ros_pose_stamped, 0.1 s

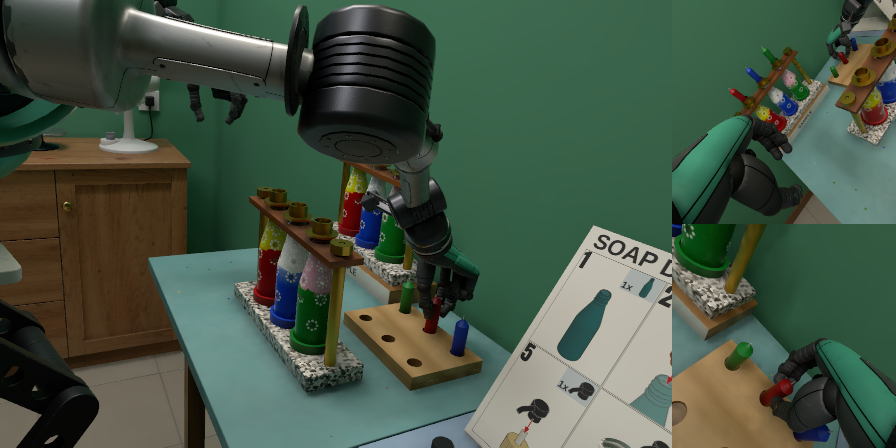R 608 -285 60, -1 0 -100, 100 -4 -1, 13, tips 15 35 123, 23 63 125, 6 62 124, -10 40 64, -21 40 57. L 477 170 306, 1 0 -100, -77 64 -1, 39, tips 15 -20 125, 24 -74 125, 6 -74 125, -10 -41 66, -22 -39 59. Base. Camera -54 -694 435, 68 67 -31, 72 -69 9
right_pose: {position: {x: 0.6080, y: -0.2851, z: 0.0600}, orientation: {x: -0.721, y: -0.692, z: 0.003, w: 0.001}}
right_gripper: {position: 0.0130}
right_thumb: {thumb_x: 0.0153, thumb_y: 0.0347, thumb_z: 0.1231}
right_index: {index_x: 0.0235, index_y: 0.0635, index_z: 0.1249}
right_middle: {middle_x: 0.0064, middle_y: 0.0620, middle_z: 0.1244}
right_ring: {ring_x: -0.0098, ring_y: 0.0401, ring_z: 0.0636}
right_little: {little_x: -0.0210, little_y: 0.0396, little_z: 0.0574}
left_pose: {position: {x: 0.4770, y: 0.1697, z: 0.3060}, orientation: {x: -0.425, y: 0.905, z: -0.002, w: 0.007}}
left_gripper: {position: 0.0391}
left_thumb: {thumb_x: 0.0149, thumb_y: -0.0197, thumb_z: 0.1246}
left_index: {index_x: 0.0240, index_y: -0.0740, index_z: 0.1254}
left_middle: {middle_x: 0.0059, middle_y: -0.0738, middle_z: 0.1254}
left_ring: {ring_x: -0.0098, ring_y: -0.0406, ring_z: 0.0660}
left_little: {little_x: -0.0215, little_y: -0.0395, little_z: 0.0594}
base: {forward: 0.0000, left: 0.0000, turn_left: 0.000}

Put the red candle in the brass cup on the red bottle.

right_pose: {position: {x: 0.6082, y: -0.2851, z: 0.0676}, orientation: {x: -0.721, y: -0.692, z: 0.003, w: 0.001}}
right_gripper: {position: 0.0000}
right_thumb: {thumb_x: 0.0163, thumb_y: 0.0427, thumb_z: 0.1211}
right_index: {index_x: 0.0224, index_y: 0.0574, index_z: 0.1229}
right_middle: {middle_x: 0.0063, middle_y: 0.0578, middle_z: 0.1227}
right_ring: {ring_x: -0.0099, ring_y: 0.0405, ring_z: 0.0614}
right_little: {little_x: -0.0205, little_y: 0.0398, little_z: 0.0562}
left_pose: {position: {x: 0.4770, y: 0.1698, z: 0.3061}, orientation: {x: -0.425, y: 0.905, z: -0.002, w: 0.007}}
left_thumb: {thumb_x: 0.0145, thumb_y: -0.0192, thumb_z: 0.1246}
left_index: {index_x: 0.0240, index_y: -0.0741, index_z: 0.1256}
left_middle: {middle_x: 0.0056, middle_y: -0.0737, middle_z: 0.1254}
left_ring: {ring_x: -0.0098, ring_y: -0.0406, ring_z: 0.0662}
left_little: {little_x: -0.0213, little_y: -0.0394, little_z: 0.0591}
